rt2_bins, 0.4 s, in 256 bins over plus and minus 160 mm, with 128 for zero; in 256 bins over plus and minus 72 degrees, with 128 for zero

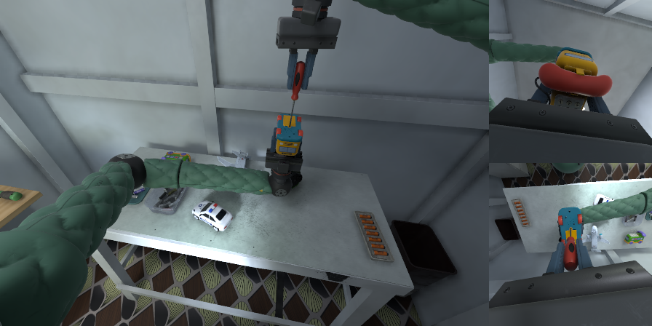R 627 -30 542, 1 1 -100, -15 99 1, 22. L 651 -28 395, -1 0 100, -1 100 0, 57. Base. Head 9 39. Camera 149 13 690, 76 13 -64, 16 -99 0

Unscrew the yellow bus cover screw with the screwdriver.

0 129 127 128 128 128 213 255 128 128 128 128 128 128 145 128 128 128 128 128
